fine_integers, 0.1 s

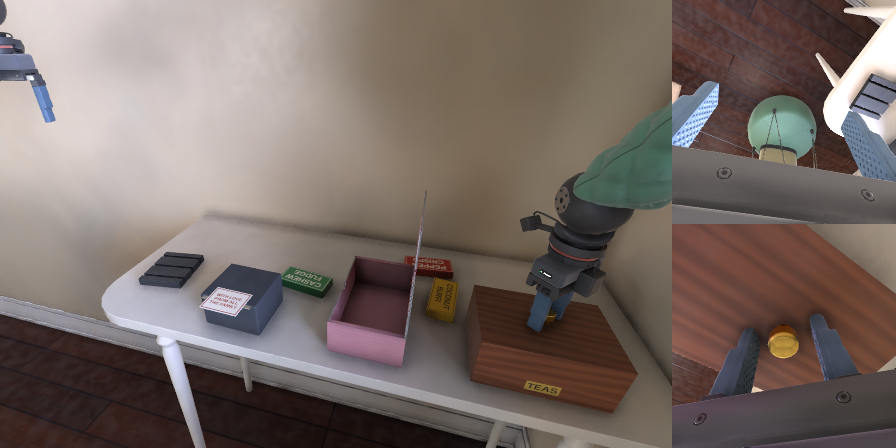R 397 -878 107, 0 0 -100, 48 -88 0, 46. L 750 156 351, 0 0 -100, 0 -100 0, 110. Base. Camera -24 -516 505, 88 -2 -47, -1 -100 1
39677,-87802,10655,-30422,-7793,-43,4607,75035,15631,35083,-31392,0,31,11000,0,0,0

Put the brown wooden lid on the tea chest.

39642,-87760,11168,-30423,-7797,-45,4607,75012,15661,35088,-31400,0,33,11000,-2,1,-2
